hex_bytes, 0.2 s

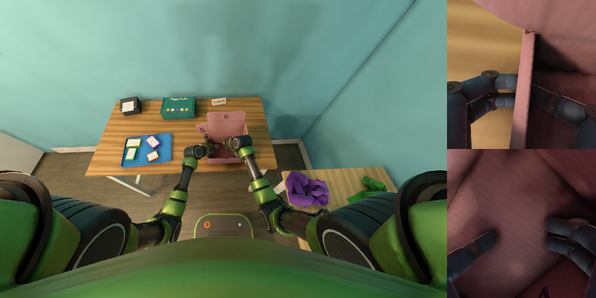R 52 841 445, 5 100 5, 72 0 -69, 53, tips 0 -36 133, 12 34 134, -12 34 134. L -99 828 491, -9 77 63, 100 6 7, 4, tips 0 12 126, 12 -9 128, -12 -9 127. Base. Head 0 61. Camera 848, 0 87 49, 100 0 0

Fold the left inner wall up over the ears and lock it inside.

7FF8057FD8008008008D18008008008008008008008008008018008057F785A807FF0800800800800800800800800800800800800800800
